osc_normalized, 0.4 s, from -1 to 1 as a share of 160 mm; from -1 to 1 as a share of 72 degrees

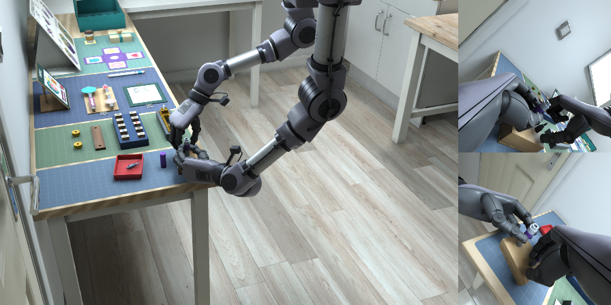R 292 -133 50, -1 0 -100, 90 44 -1, 20, tips 14 29 124, 22 64 126, 5 64 125, -11 40 66, -27 38 59. L 299 -77 75, 14 -99 0, -99 -14 0, 10, tips 15 -34 124, 21 -58 125, 5 -59 124, -12 -43 55, -28 -40 51. Base. Camera 444 1184 854, -18 -83 -53, -98 21 1

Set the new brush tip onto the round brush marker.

[0.003, -0.003, -0.002, 0.001, -0.009, -0.001, 0.91, 0.001, 0.030, -0.003, -0.009, -0.055, -0.004, 0.000, -0.044, 0.001, 0.000, 0.000, 0.000, 0.000, 0.000, 0.000, 0.000, 0.000, 0.000, 0.000, 0.000, 0.000, 1.00, 0.000, 0.000, 0.000, 0.000, 0.000, 0.000, 0.000, 0.000, 0.000, 0.000, 0.000, 0.000, 0.000, 0.000, 0.000, 0.000, 0.000, 0.000]
